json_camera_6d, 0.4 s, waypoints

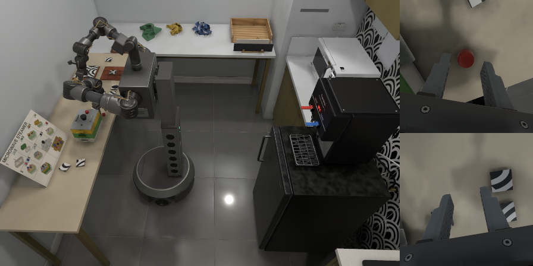R -898 -392 2084, -34 62 71, -2 -76 65, 36. L -738 -166 2097, -11 58 80, 61 -60 52, 39. Base. Camera 1522, 0 -65 -76
{"right": {"position": [-0.898, -0.392, 2.084], "rotation": [-0.939, -0.209, -0.272, -0.020, -0.757, 0.653], "gripper": 0.036}, "left": {"position": [-0.738, -0.166, 2.097], "rotation": [-0.784, -0.548, 0.292, 0.612, -0.599, 0.516], "gripper": 0.039}, "base": [0.000, 0.000, 0.000]}

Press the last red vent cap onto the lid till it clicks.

{"right": {"position": [-0.898, -0.393, 2.084], "rotation": [-0.939, -0.210, -0.272, -0.020, -0.757, 0.653], "gripper": 0.036}, "left": {"position": [-0.739, -0.150, 2.116], "rotation": [-0.784, -0.550, 0.290, 0.611, -0.599, 0.518], "gripper": 0.039}, "base": [0.000, 0.000, 0.000]}
